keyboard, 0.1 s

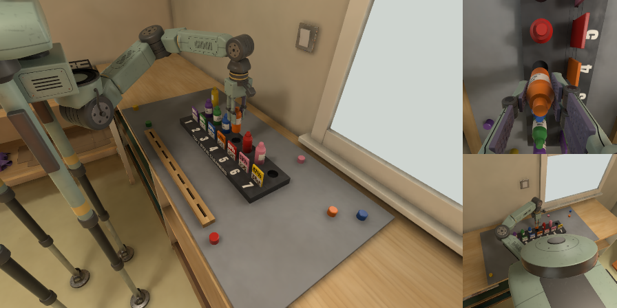R 30 455 773, 0 100 1, -84 0 -54, 33. Base. Camera 606, 1 64 77, 100 -2 0

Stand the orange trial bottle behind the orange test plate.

> f10 x5
